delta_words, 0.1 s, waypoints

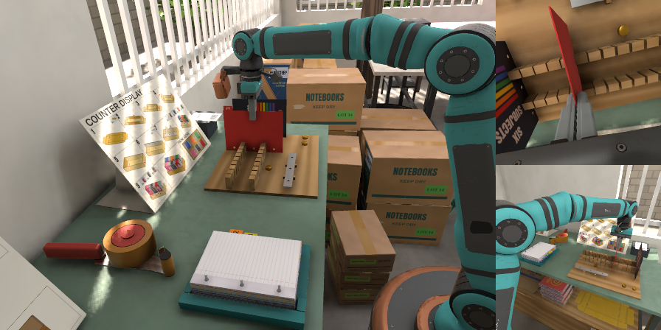R -5 404 1003, -1 100 -2, -19 -3 -98, 1. Base. Camera 1369, -3 51 86, 100 5 0

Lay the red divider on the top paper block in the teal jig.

R up 51 near 10 tipnear 1 close 1 B501500500
